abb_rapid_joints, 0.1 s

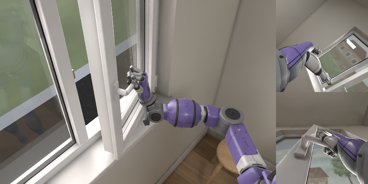R joints 136 94 -110 89 98 57 -5, 477 -588 1428, 89 -19 41, -42 -5 90, 0, tips 66 95 79, 22 37 61, 5 39 53, -12 47 64. L joints 127 55 -24 132 -97 83 -41, 316 100 1527, 34 -94 -3, -94 -34 -2, 96, tips 15 12 123, 21 -106 124, 4 -106 125, -13 -107 122. Torso joints 471. Camera 442 152 2055, -3 -72 -70, -100 6 -2
T_ROB_R: MoveAbsJ [135.6,94.3,-109.8,89.1,97.5,57.4,-5.2], vmax, fine, tool0;
T_ROB_R: g_MoveTo 0.0;
T_ROB_R: Set_thumb [66.3,95.0,78.6];
T_ROB_R: Set_index [22.3,36.9,60.8];
T_ROB_R: Set_middle [5.2,38.7,53.5];
T_ROB_R: Set_ring [-12.1,47.2,63.9];
T_ROB_L: MoveAbsJ [126.6,55.5,-23.8,131.9,-97.3,82.8,-40.6], vmax, fine, tool0;
T_ROB_L: g_MoveTo 96.0;
T_ROB_L: Set_thumb [15.0,12.0,123.1];
T_ROB_L: Set_index [21.1,-105.6,124.2];
T_ROB_L: Set_middle [3.9,-106.2,125.3];
T_ROB_L: Set_ring [-12.6,-106.9,121.5];
Set_torso [470.8];

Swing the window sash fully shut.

T_ROB_R: MoveAbsJ [136.2,96.3,-107.9,91.0,97.7,52.6,-5.8], vmax, fine, tool0;
T_ROB_R: Set_thumb [64.5,95.9,79.9];
T_ROB_R: Set_index [22.5,40.6,58.5];
T_ROB_R: Set_middle [5.6,45.0,53.4];
T_ROB_R: Set_ring [-12.1,47.6,62.3];
T_ROB_L: MoveAbsJ [126.4,55.9,-23.5,132.2,-97.0,82.8,-40.5], vmax, fine, tool0;
Set_torso [471.7];
